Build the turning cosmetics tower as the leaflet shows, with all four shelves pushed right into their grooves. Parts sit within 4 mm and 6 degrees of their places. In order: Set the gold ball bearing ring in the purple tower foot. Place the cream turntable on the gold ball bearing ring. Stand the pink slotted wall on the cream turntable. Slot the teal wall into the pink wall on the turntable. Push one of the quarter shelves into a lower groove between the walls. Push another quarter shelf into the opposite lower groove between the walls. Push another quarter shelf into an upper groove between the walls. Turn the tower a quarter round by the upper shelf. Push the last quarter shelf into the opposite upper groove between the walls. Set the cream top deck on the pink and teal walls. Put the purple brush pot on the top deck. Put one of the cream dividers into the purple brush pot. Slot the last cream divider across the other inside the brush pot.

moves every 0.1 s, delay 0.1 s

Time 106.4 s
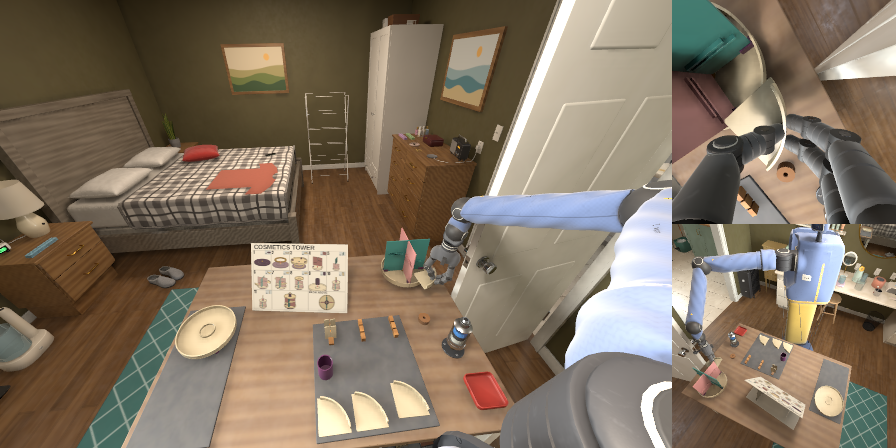C535 R603701435493600504587508451000t500491676i515510678m485509678e649561346 E474534

R493503501499499501500
R494503502
R496503504499500500500
R497503505499500499500
R497503506
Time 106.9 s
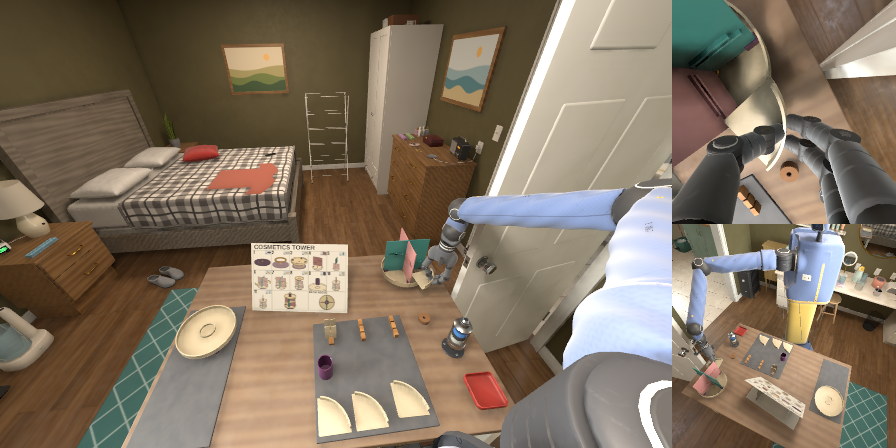C534 R602702436492600503587508451000t500491676i515510678m485509678e646561349 E474534

R497502506
R497501506
R498501506
R498501506500500499500
R497501505
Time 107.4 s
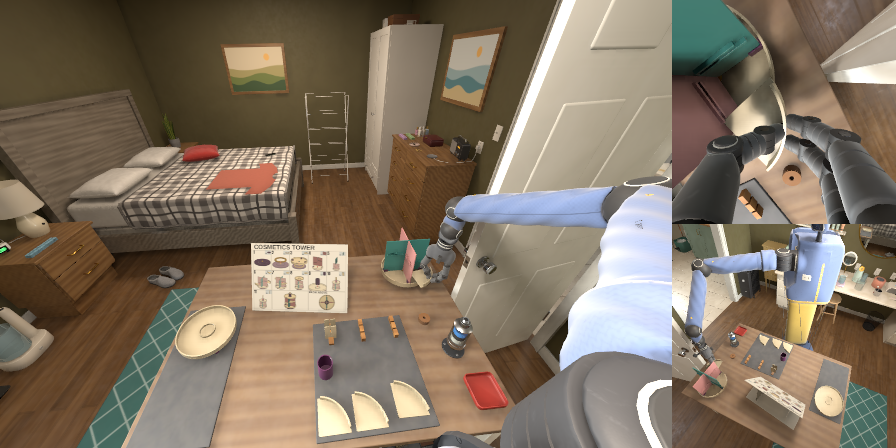C535 R601702439493600503587508451000t500491676i515510678m485509678e644561351 E474534

R497501506
R498501506
R498501506
R498501506
R497501506
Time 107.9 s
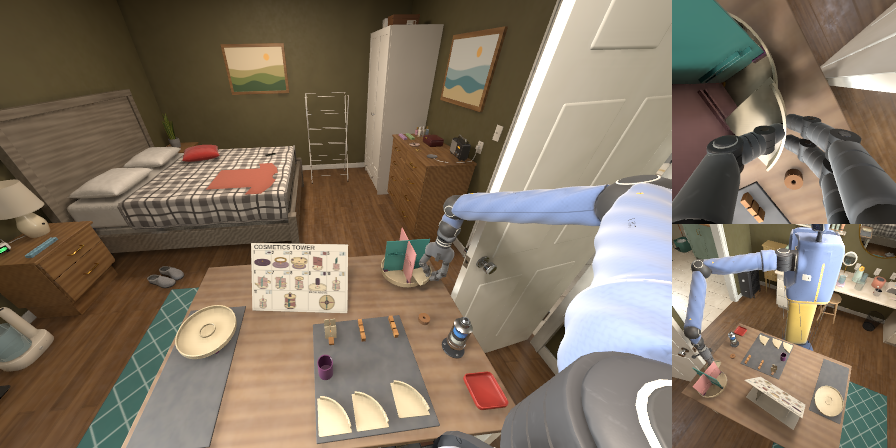C534 R601702442493600503587507452000t500491676i515510678m485509678e643561353 E474534

R497501505
R498501505
R498501506
R498501506
R497501506
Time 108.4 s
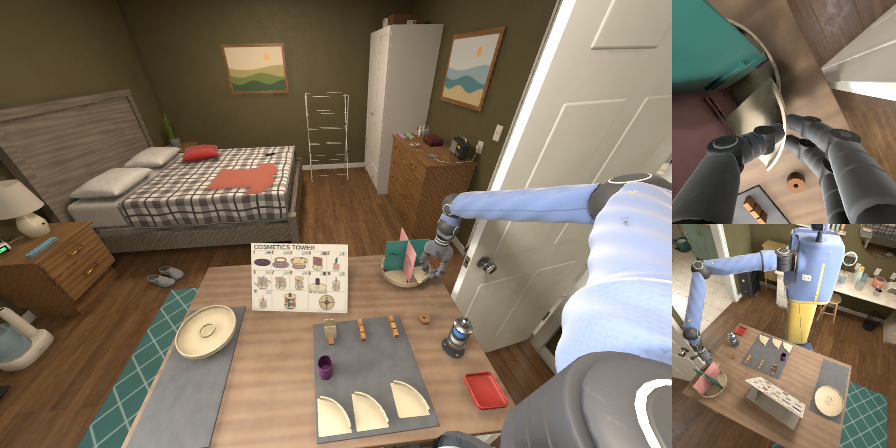C535 R601702445493600503587507452000t500491676i515510678m485509678e641561355 E474534

R497502505e494502507
R498502506
R498500507
R498501506
R497501505
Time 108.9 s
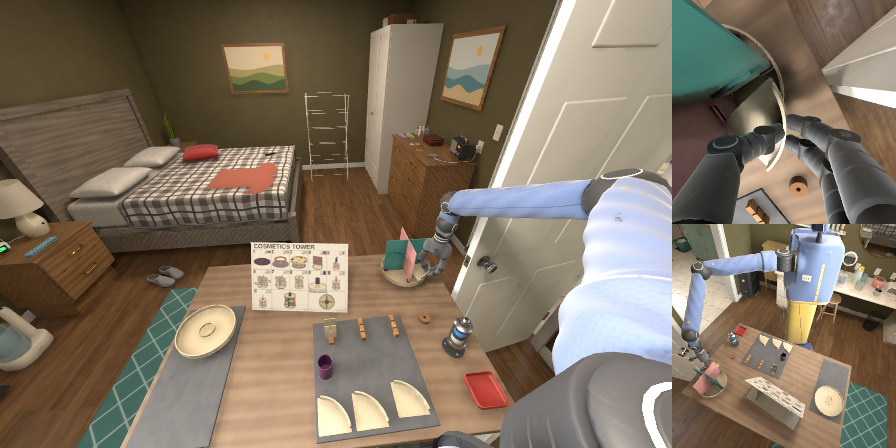C535 R601701448493600503587507452000t500491676i515510678m485509678e638560358 E474534

R497501506
R497501506
R498501506
R498502505
R498503504500500501500
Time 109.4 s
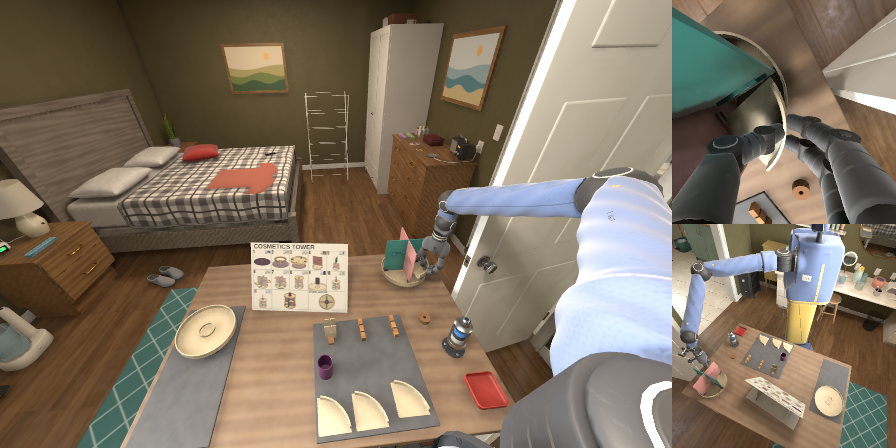C535 R600701451493600503587507452000t500491676i515510678m485509678e636560359 E474534

R498503502501501502500
R499504501502503503500
R498504501501505502500
R496503502500506501500
R493502503500506500500
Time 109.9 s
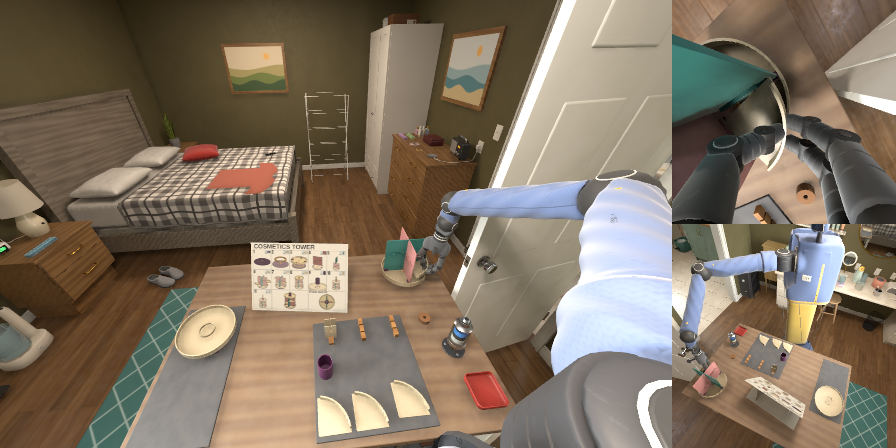C534 R600702453490599505584511448000t500491676i515510678m485510678e637561358 E474534

R493502503500507500500
R493502503499507499500
R493502503499507499500
R494502502499505500500
R497502501500503500500t500517492i500484492
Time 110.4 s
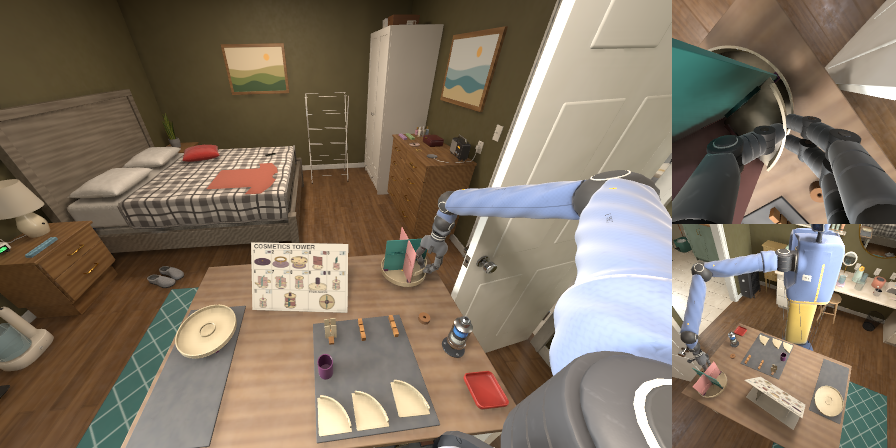C534 R598702454491599506578511438000t500491676i515510678m485510678e636561360 E474534

hold
hold
R499500500
hold
hold
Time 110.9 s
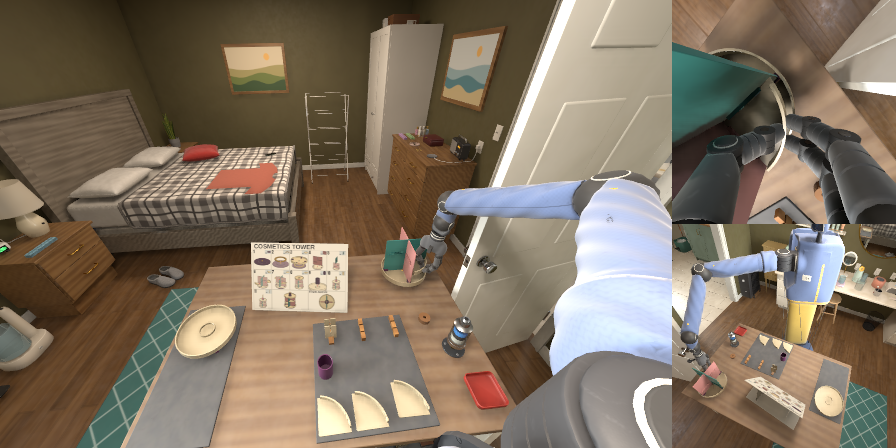C534 R598702454491599506577511437000t500491676i515509678m485509678e636561359 E474534

hold
Rt500515493i500487494m500487494
Rt500506498i500494498m500494498
Rt500499500i500501500m500501500
Rt500498500i500502500m500502500
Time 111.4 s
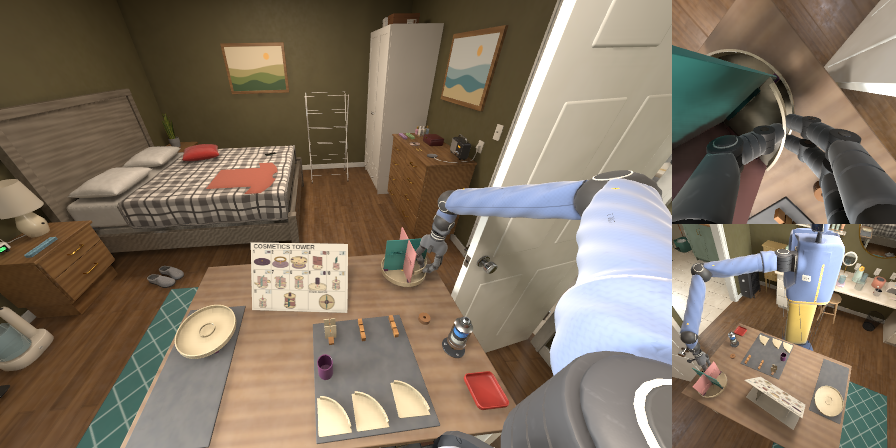C535 R598701453491599506577511437000t500489677i515510678m485510679e636561358 E474534

Rt500497500i500503500m500503500
Rt500497500i500504500m500504500
Rt500494500i500506500m500506500
Ri500504500
hold
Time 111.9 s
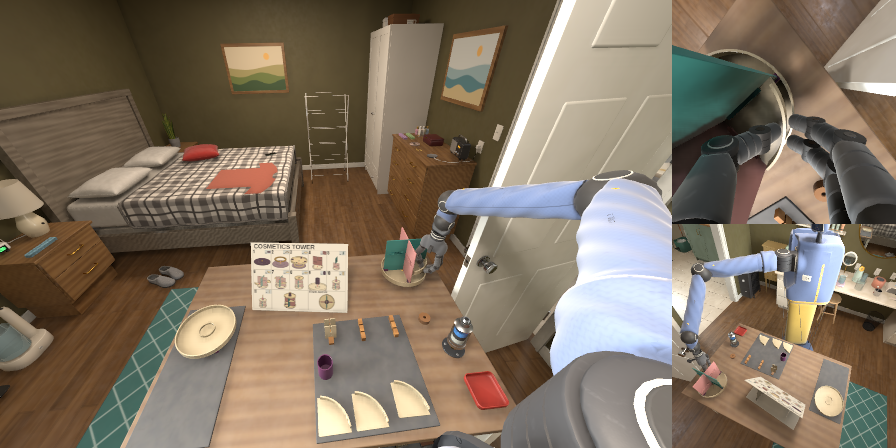C535 R598701454491599506577511437011t500483677i515517678m485516679e636561359 E474534

Rt500498500i500501500
Rm500500499
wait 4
R498492499
R499483498
R505475493
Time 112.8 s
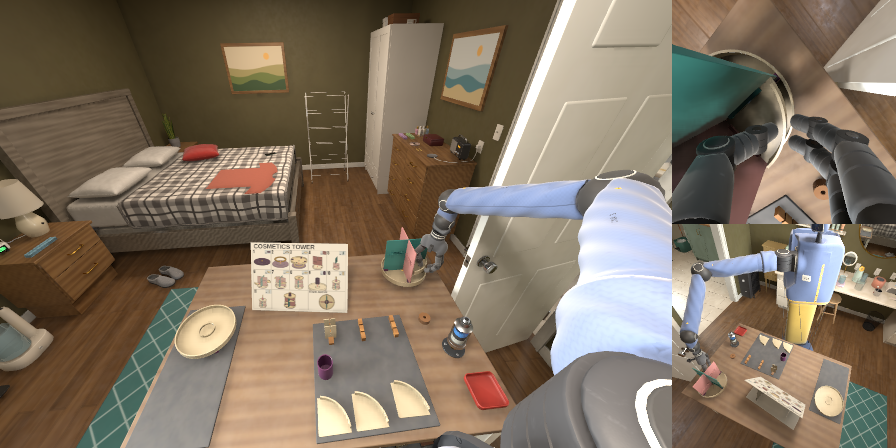C535 R598699453491599507577511437014t500481677i515517678m485517678e637561358 E474534

R510471487500499499500t500499500i500501500m500501500
R505467477504496497500
R493465469508492495500m500501500
R476477459510488493500
R461491453510485493500
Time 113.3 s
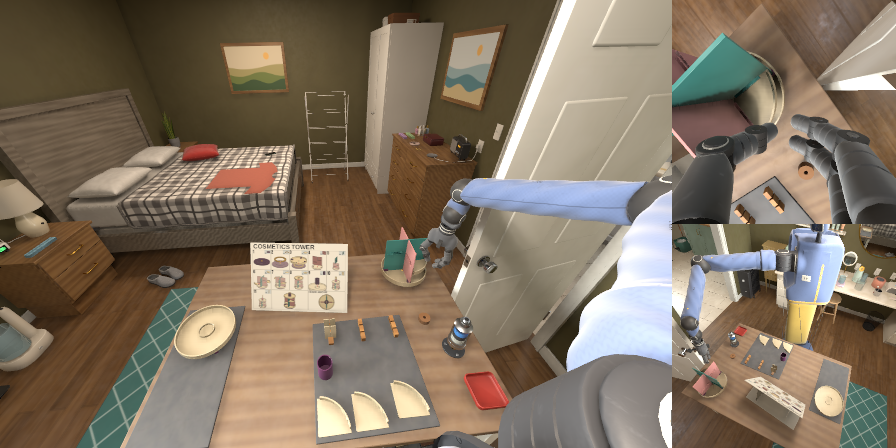C535 R599683442495599515582512444015t500480677i515518678m485518678e649557344 E474534

R453501451509484493500
R453504452509484493500
R455505452508484493500
R456504452508483494500
R455505452507483494500e509503488
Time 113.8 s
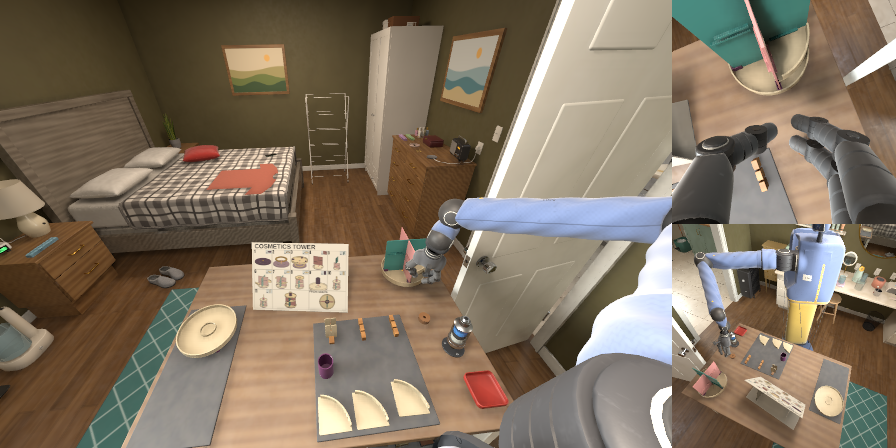C534 R578682419502595532596508472016t500480677i515518678m485518678e657560338 E474534

R455506452505483495500e506501492
R455508452503483496500
R455510451501483496500
R455512451499483496500
R455513452497483497500e493503508
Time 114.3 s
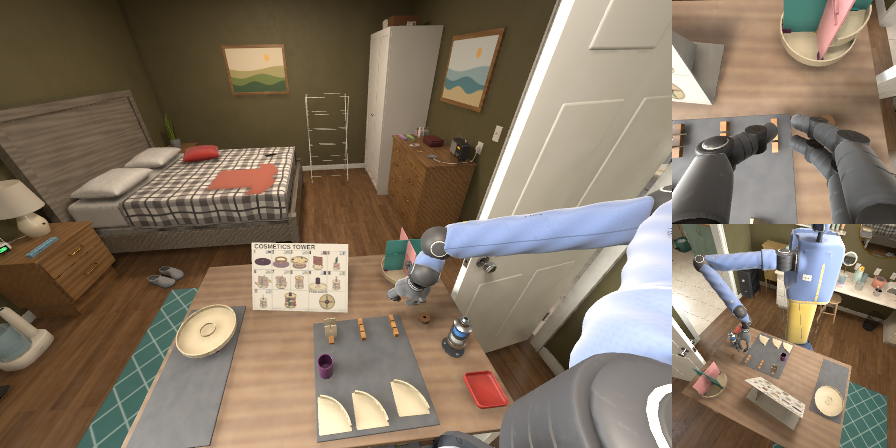C534 R556685393498592540600500503016t500480677i515518678m485518678e653560344 E474534

R456515453495482498500e492502509
R456517454493482498500e489504512
R457519454491483498500
R456520454489482498500
R456523454489482498500
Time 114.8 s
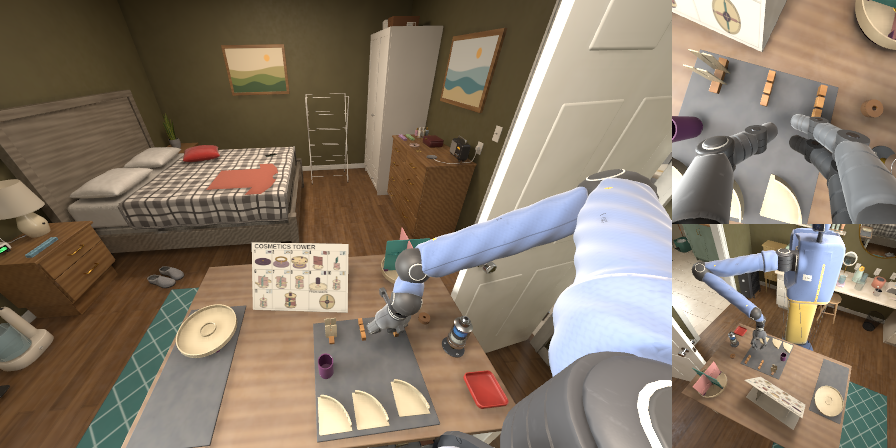C534 R535693368492595529594498534016t500480677i515518678m485518678e636561362 E474534

R457521456489483498500e474511520
R457522455488483498500e469512521
R457521456488482498500e468514519
R458521456489482498500e467517518
R459519458489484498500e469520515
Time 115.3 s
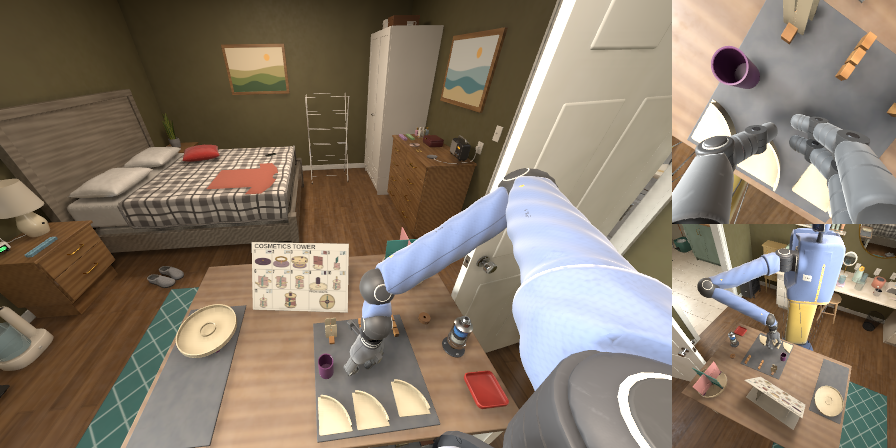C534 R512705341490599506576504565016t500480677i515518678m485518678e600570384 E474534

R465517463490486498500e481529505
R470514469492488499500e492530499
R479511478494491500500
R485509486496494500500
R492505494497497500500
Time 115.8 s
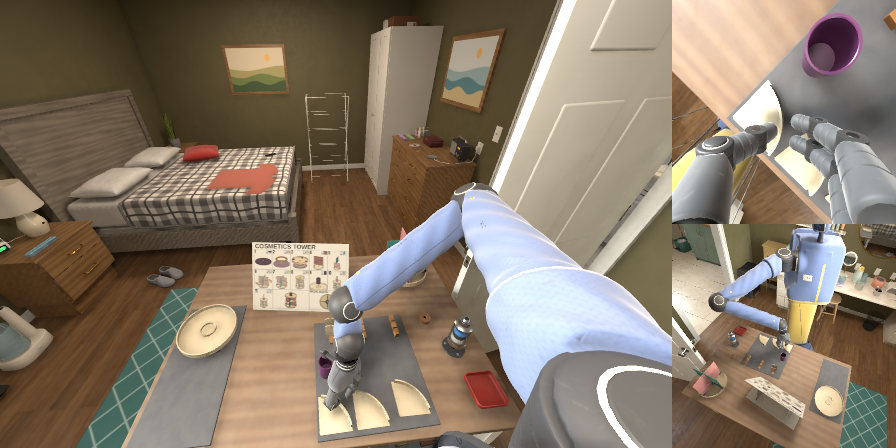C534 R500711327493599493563510577016t500480677i515518678m485518678e584581389 E474534

R496503498
hold
R498501500500500500500
hold
hold
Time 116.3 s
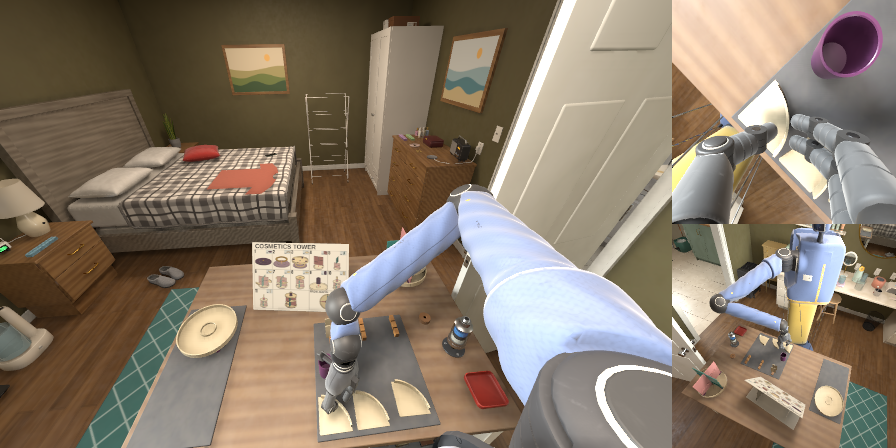C534 R499712326493599491562512578016t500480677i515518678m485518678e582582389 E474534

hold
R500510500500500499500
R502519500
R502523500501500499500
R500519501
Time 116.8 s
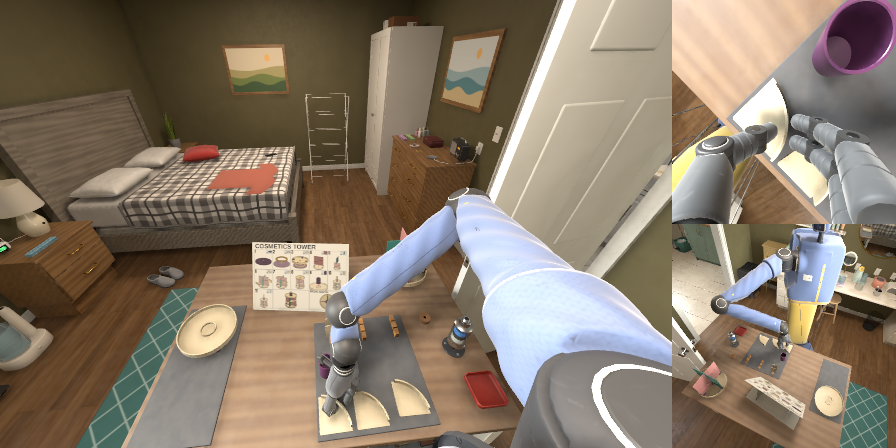C534 R500716326494599491562511578016t500480677i515518678m485518678e582585389 E474534

R499512501
hold
hold
Rt500505500i500496500m500496500
Rt500506500i500495500
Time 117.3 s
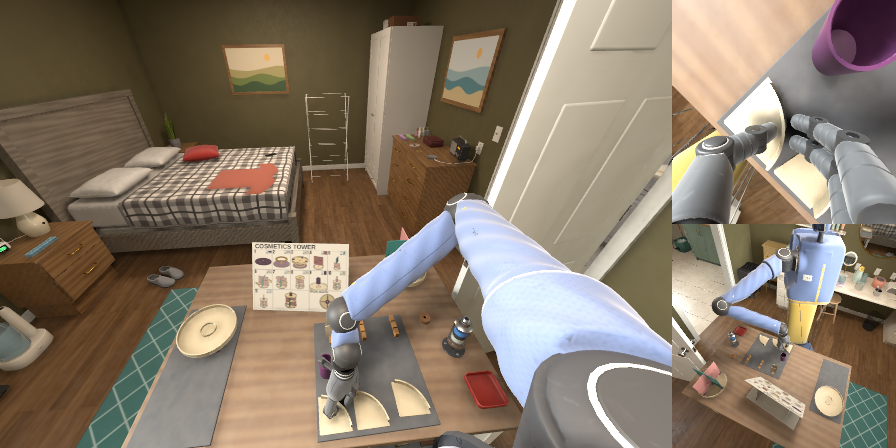C534 R500720326494599492562510578014t500481677i515518678m485517678e581588388 E474534

Rt500506500i500495500m500496500
Rt500506500i500495500m500495500
Rt500506500i500495500
Ri500495500m500495500
Rt500501500i500499500m500495500
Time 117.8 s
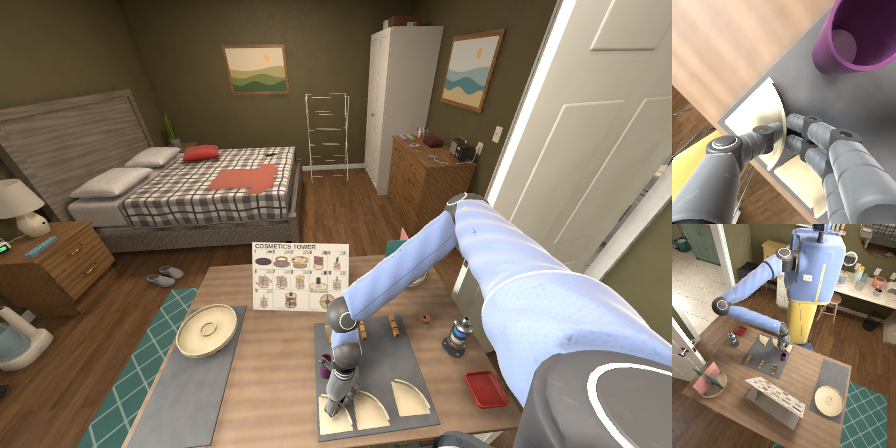C534 R500720326494599492562510578000t500489677i515511678m485512678e582588388 E474534

R498502500t500505497i500496498m500497498
R498502500t500513494i500491496m500493496
Rt500519490i500486494m500488494
Rt500519490i500485493m500487494
Rm500486494
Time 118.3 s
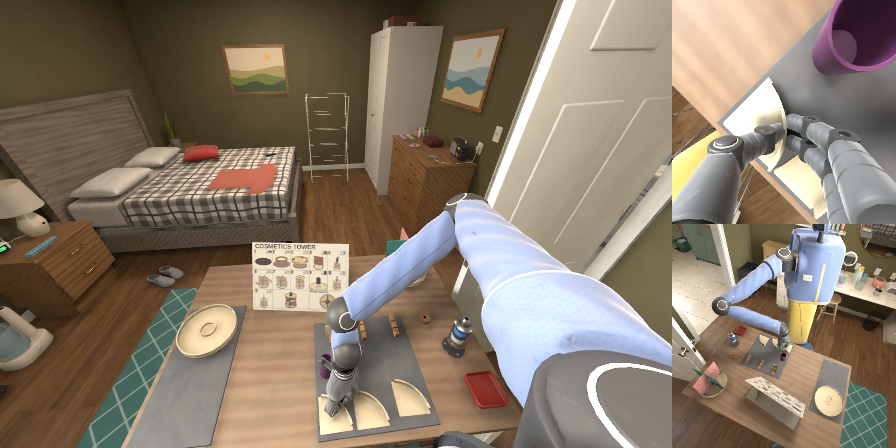C534 R499720326494599492562510578000t500491676i515510678m485510678e581588388 E474534

hold
hold
R499501500
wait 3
R499490500
R499477502499501499500e521480498
R500465510499509499500e528469497
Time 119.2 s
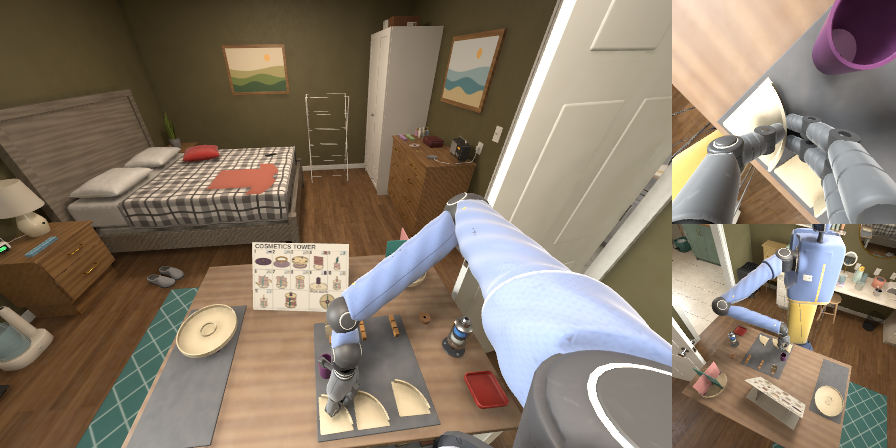C534 R500719325494599492562510578000t500491676i515510678m485510677e582587388 E474534

R502459518499518498500e536465494
R504453528498528497500e544460490
R506450535498534496500e548458487
R507449539498537496500e549457483
R506448540498538496500
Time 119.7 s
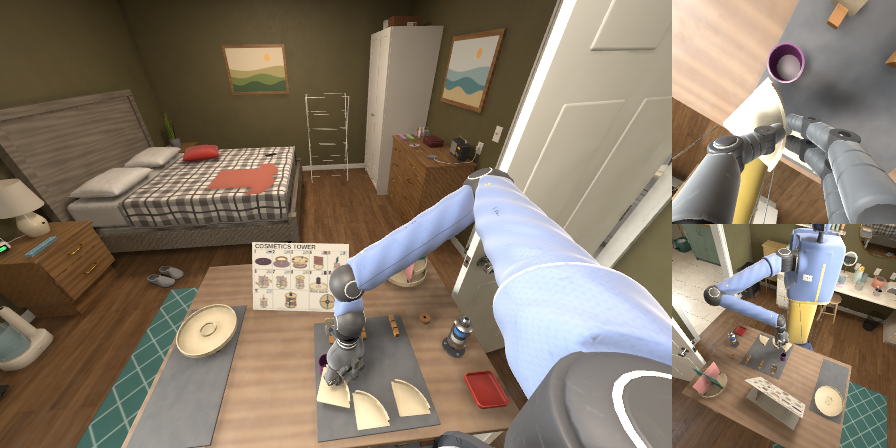C534 R502696336494600492586509550000t500491676i515510678m485510677e591569388 E474534

R507449539498538496500
R507450540498538495500
R507452541498538495500e543470478
R507455543498538496500e541474476
R508461545498538496500e540481476
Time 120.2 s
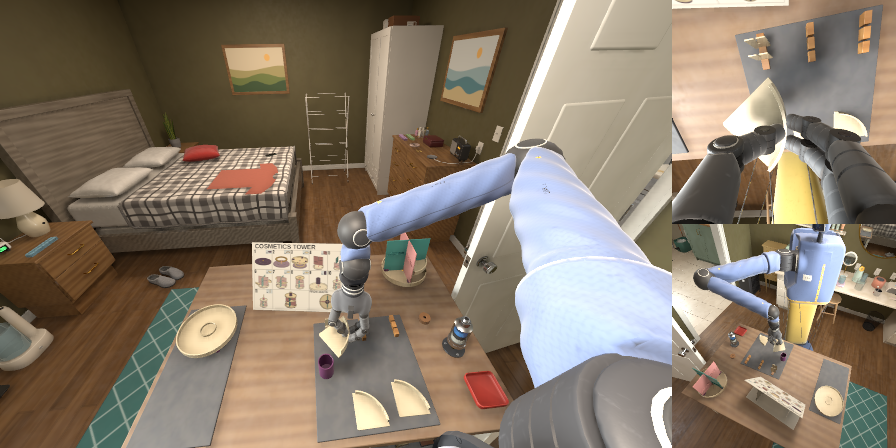C534 R507667358495600493597503476000t500491676i515510678m485510677e607547381 E474534

R509467547498538496500e537488477
R510470551499538496500e533490479
R510476553499538496500e529493482
R511482556499538496500
R511487557500537496500
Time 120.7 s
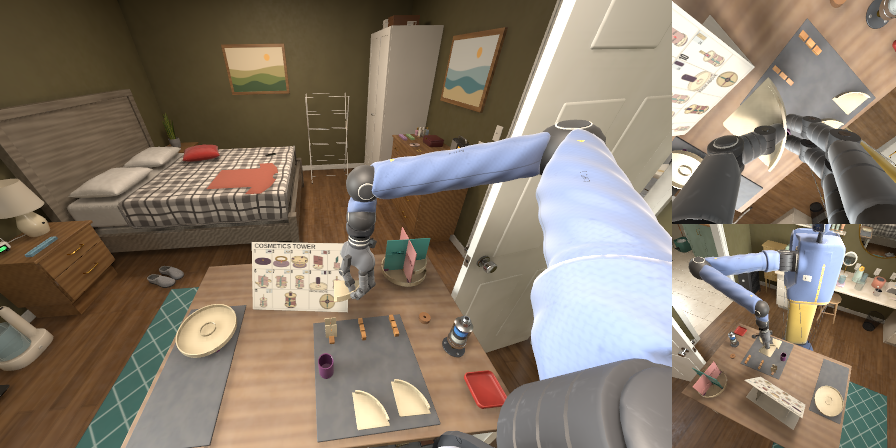C534 R512651381496600493565497424000t500491676i515510678m485510677e613540376 E474534

R512492559500537496500e516498490
R512496559500536496500e509484492
R512499561501536497500e503479494
R513500563501537497500e503490496
R514501564501538497500e500501500
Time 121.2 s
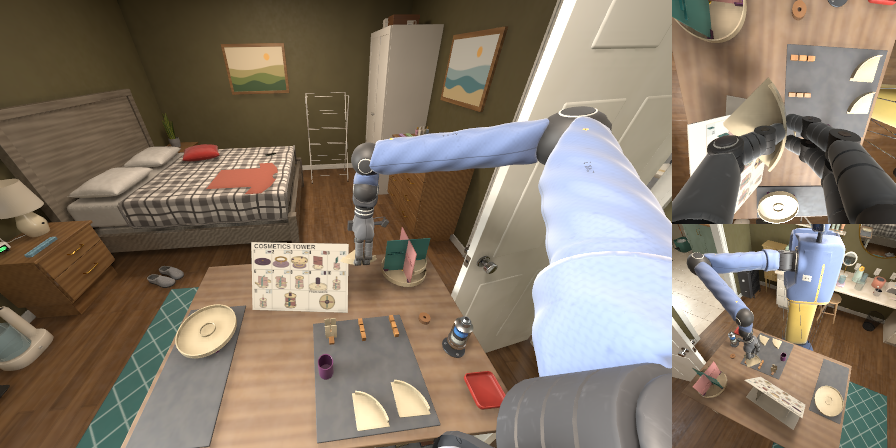C534 R519646411497600493503493400000t500491676i515510678m485510677e611533375 E474534

R514501564501538496500
R514501564501537496500
R514502564501537496500
R514503564501538496500e481500509
R513503564501538496500e474498511
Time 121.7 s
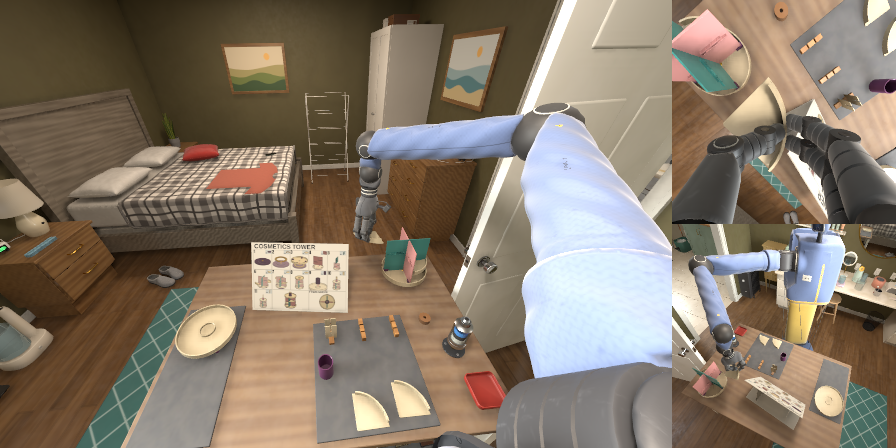C535 R527646444499600494439494421000t500491676i515510678m485510677e601534380 E474534

R512504563502538496500e471506513
R512508559502538496500e471519514
R511516552502538496500e470525514
R509525543502537497500
R507536534502537497500
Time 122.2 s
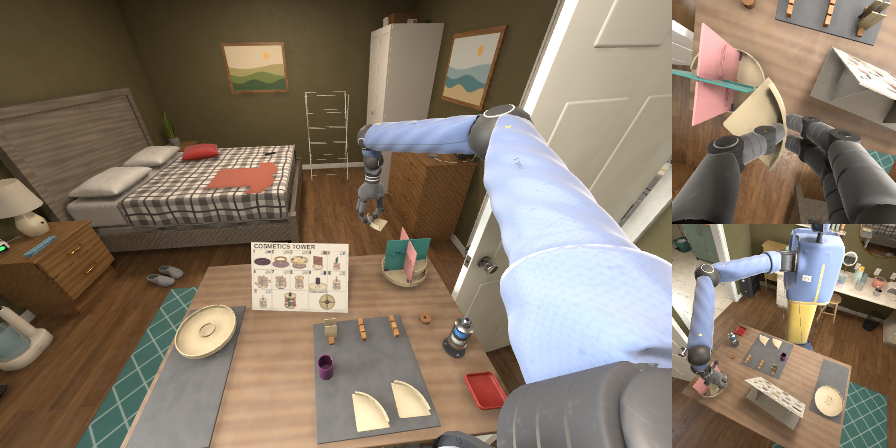C535 R534650477500600494401499486000t500491676i515510678m485510677e577539389 E474534

R506545526502537496500
R503555518502537496500
R500562512502538496500
R501565507502537497500
R501563504502533497500
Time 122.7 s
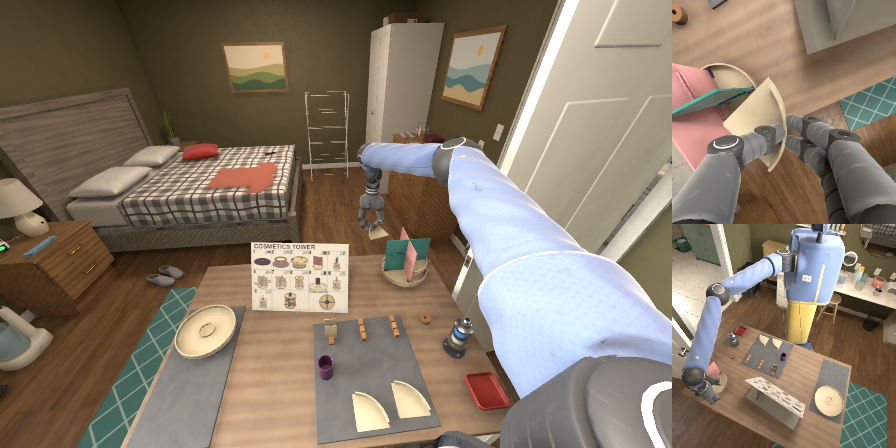C535 R537672488502600494411504546000t500491676i515510678m485510677e566557392 E474534

R506555500502525498500t500517491m500485493
R509544497502516498500e492536499
R513531494501509499500
R511521493
R507511494
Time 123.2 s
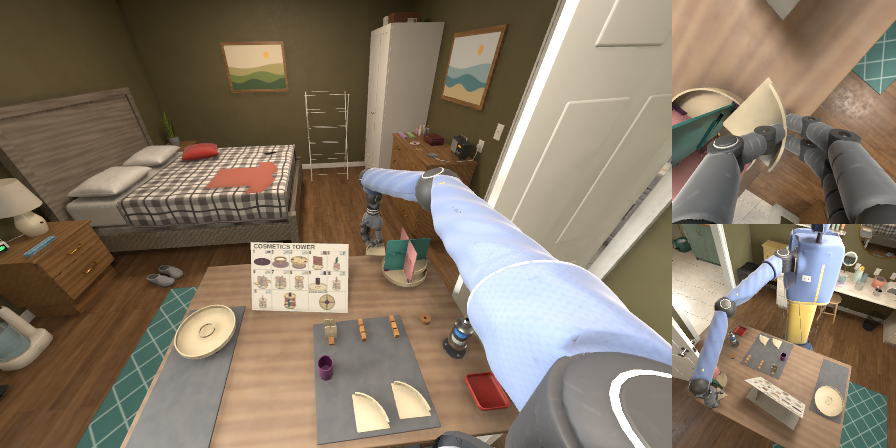C535 R542698488503600495437506578000t500491676i515510678m485510677e562575391 E474534

hold
hold
R498501497
hold
hold
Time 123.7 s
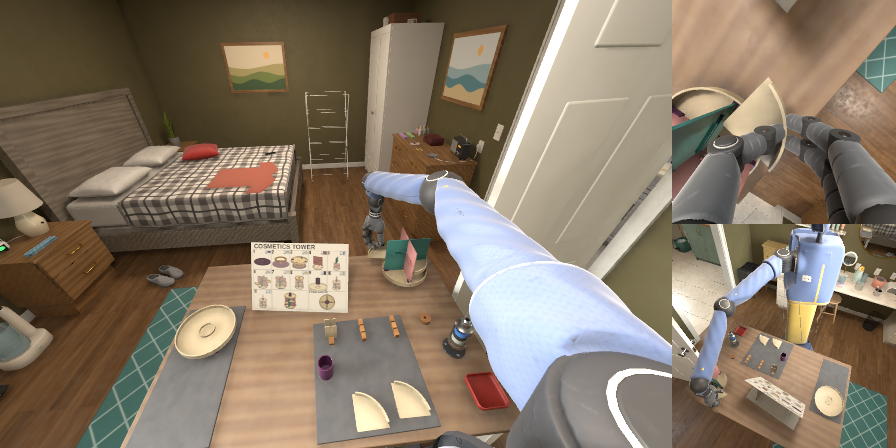C535 R543699488503600495437505578000t500491676i515510678m485510677e563575392 E474534

hold
hold
hold
R498502497
R498502495
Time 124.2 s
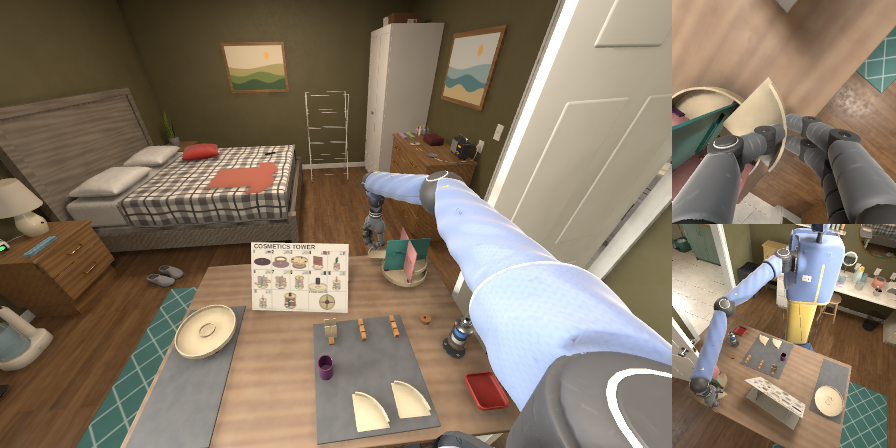C535 R543699488503600495437505578000t500491676i515510678m485510677e563575392 E474534

R498502493501501500500
R497502492
R499503493501500500500
R499503495501500501500
R502503497
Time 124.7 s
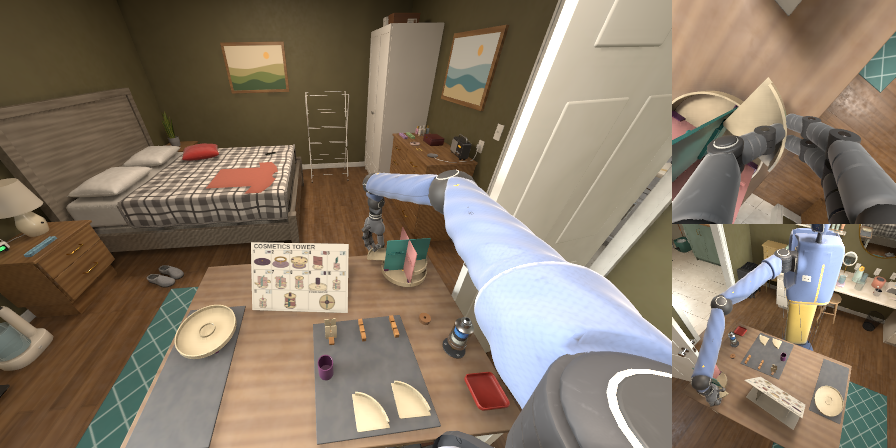C535 R543700485502600497437503578000t500491676i515510678m485510677e570574390 E474534

R504503498
R503503499500500501500
R503502500
R504502500
R504502499
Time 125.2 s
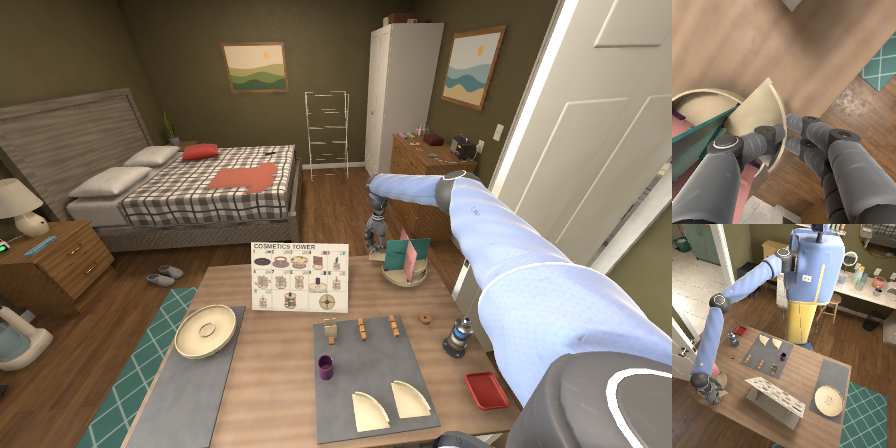C535 R545700486501600498438502578000t500491676i515510678m485510677e573574390 E474534

R505502499
R505501499
R504501499
R504501499
R504501500
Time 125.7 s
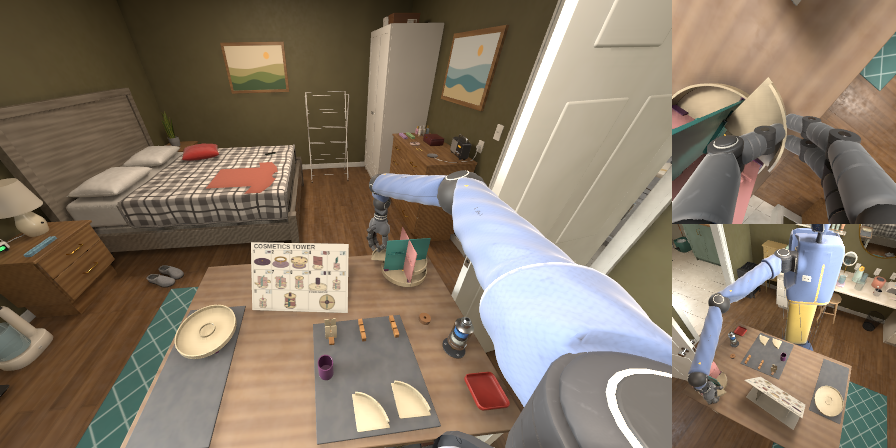C535 R548700486501600498438502578000t500491676i515510678m485510677e574574390 E474534

R504501500
R504502499
R504502499
R504501499t500516492i500485493
R504501499
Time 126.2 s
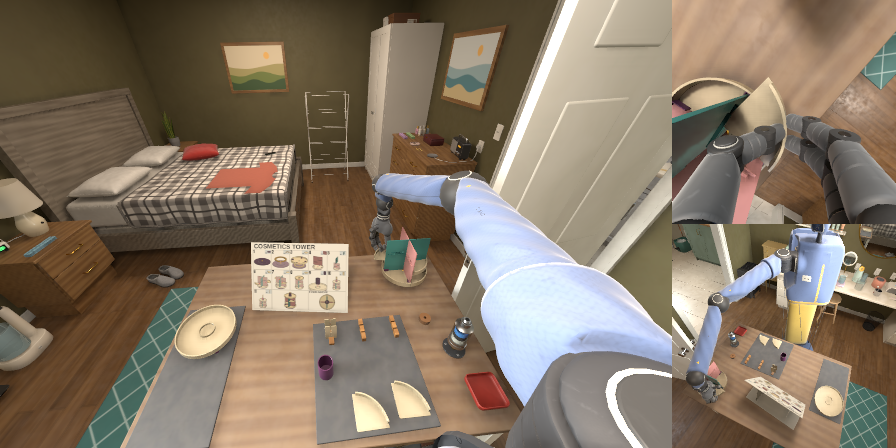C535 R551700486501600498438502578000t500491676i515510678m485510677e576574389 E474534

R504501499
R504502499
R504501500
R504501500
R504501499
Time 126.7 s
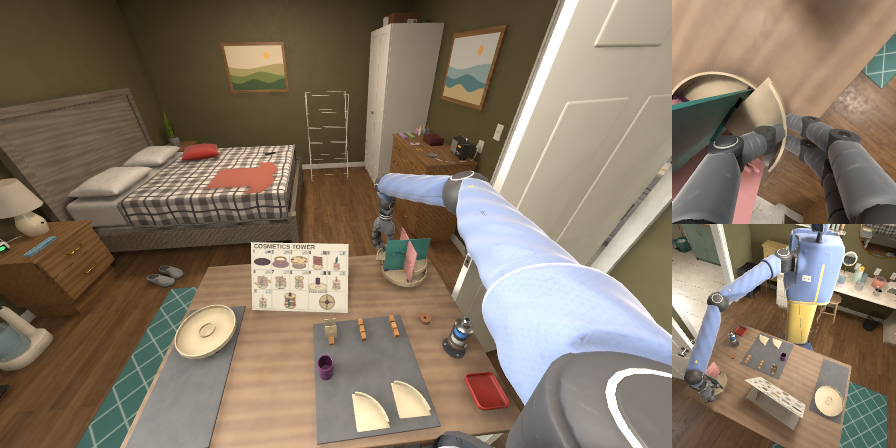C535 R554700486501600498438502578000t500491676i515510678m485510677e577574389 E474534

R505502499
R505501499
R504501499
R504501499
R504502499
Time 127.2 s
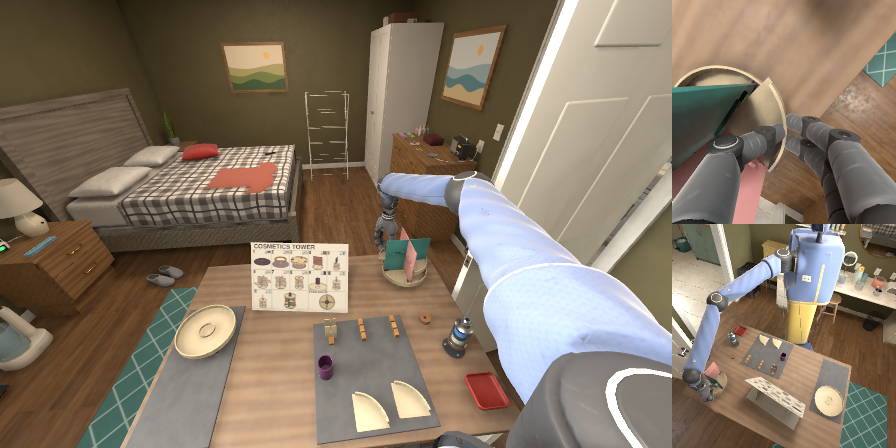C535 R557700486501600498438502578000t500491676i515510678m485510677e579574388 E474534

R504502499500500499500
R502503499499500498500
R501504499498499498500
R499504498497498498500
R500504497497496498500
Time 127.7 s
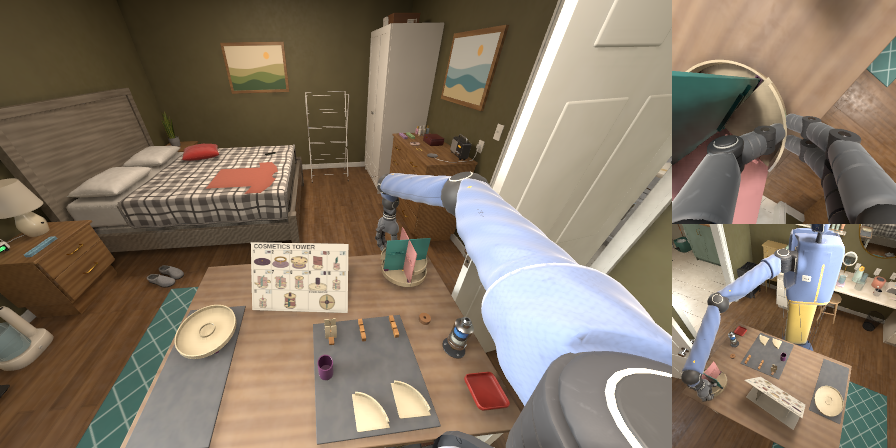C535 R559701487503600496437505577000t500491676i515510678m485510677e577575389 E474534

R500502496499495499500
R502501495500494499500
R503501494500494500500
R500501494500493500500
R500501495500493500500
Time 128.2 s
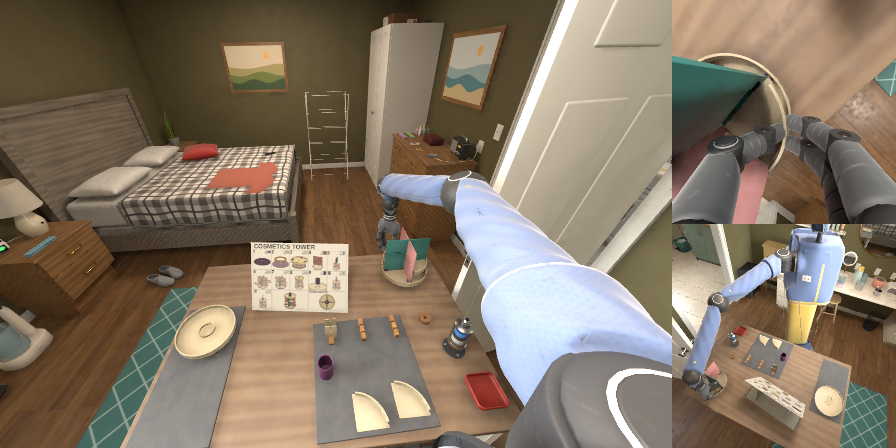C535 R561701485504600496429506570000t500491676i515510678m485510677e577574389 E474534

R499501495500495500500
R500501497
R499501498499499500500
hold
hold
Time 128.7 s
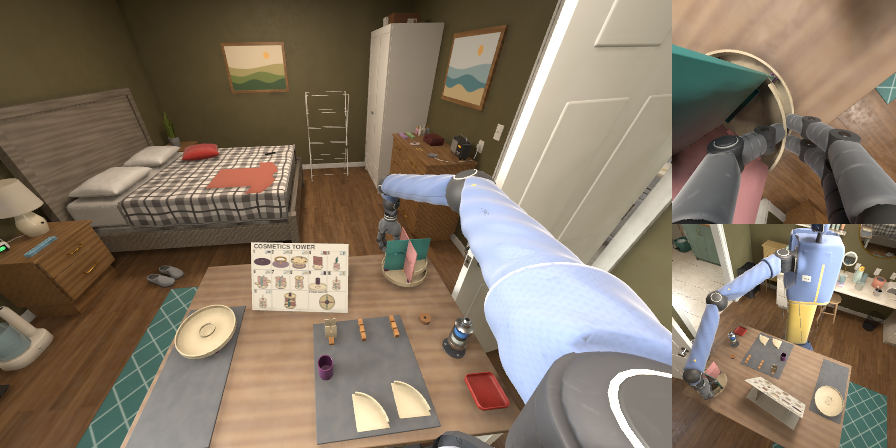C535 R561701484504600496425506566000t500491676i515510678m485510677e579573388 E474534

Rt500509496i500491496m500492496
Rt500501500i500499500m500499500
Rt500499500i500501500m500501500
Rt500498500i500503500m500502500
R499502499500500500500t500497499i500503499m500503499
Rt500493500i500506500m500506500
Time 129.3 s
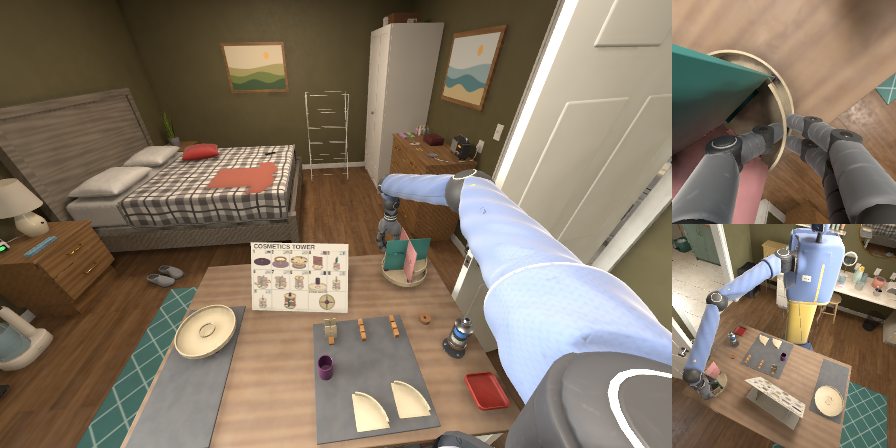C535 R561701484504600495425506566001t500489677i515512678m485513678e579573388 E474534

Rt500493500i500505500
Rm500503500
Rm500501500
hold
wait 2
R497491499e494501502
